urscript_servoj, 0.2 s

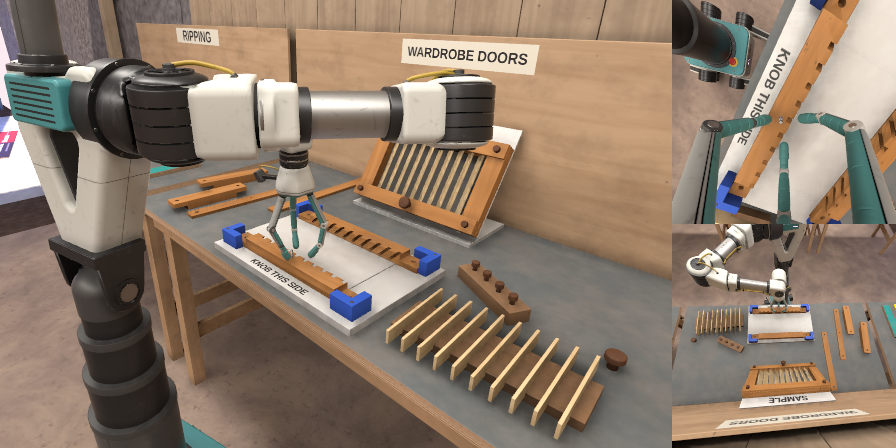R joints 94 54 -103 127 -98 79 -90, 364 -151 66, 2 1 -100, 96 -28 2, 47, tips 0 -28 200, 27 16 200, -26 15 200. Torso joints 320. Base. Camera -351 -692 549, 77 48 -42, 53 -85 0
servoj([1.6459, 0.9432, -1.7941, 2.2174, -1.7111, 1.3871, -1.5663])
rq_move(186)
set_thumb([0.000, -0.028, 0.200])
set_index([0.027, 0.016, 0.200])
set_middle([-0.026, 0.015, 0.200])
set_torso([0.320])
set_base([0.000, 0.000, 0.0000])

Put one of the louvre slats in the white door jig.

servoj([1.6913, 1.1341, -1.7928, 2.2526, -1.6759, 1.4163, -1.4458])
rq_move(202)
set_thumb([0.000, -0.033, 0.200])
set_index([0.016, 0.009, 0.200])
set_middle([-0.016, 0.009, 0.200])
set_base([0.000, 0.000, 0.0002])
